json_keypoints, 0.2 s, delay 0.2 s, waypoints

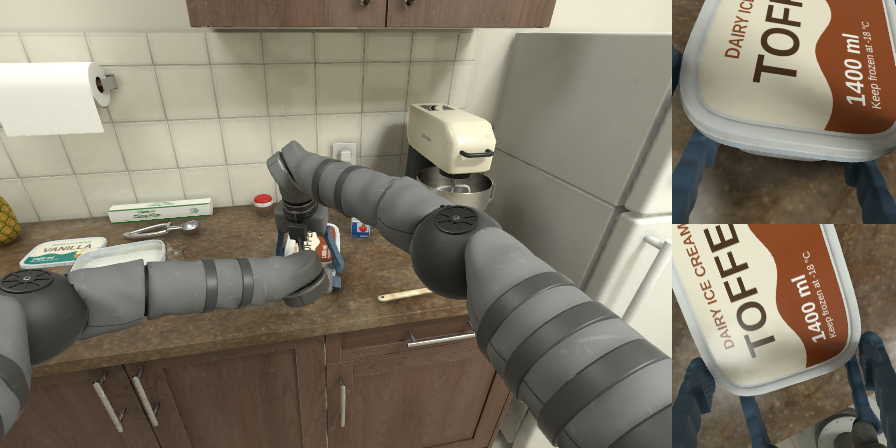R 739 -3 90, 23 -7 -97, -27 -96 0, 124. L 748 -8 23, 75 -8 -66, -10 -99 0, 103. Camera 110 -8 543, 87 -8 -49, -9 -100 0
{"right": {"points": [710.9, 5.4, 206.9, 758.1, 66.9, 90.3, 719.5, -71.9, 90.6]}, "left": {"points": [658.2, 1.2, 102.4, 741.6, -69.1, 23.1, 754.4, 53.3, 23.5]}}

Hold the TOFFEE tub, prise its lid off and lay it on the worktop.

{"right": {"points": [711.4, 4.7, 207.3, 754.7, 55.3, 90.8, 722.8, -60.4, 90.5]}, "left": {"points": [657.8, 1.7, 102.0, 742.1, -61.5, 23.2, 753.7, 45.8, 23.5]}}
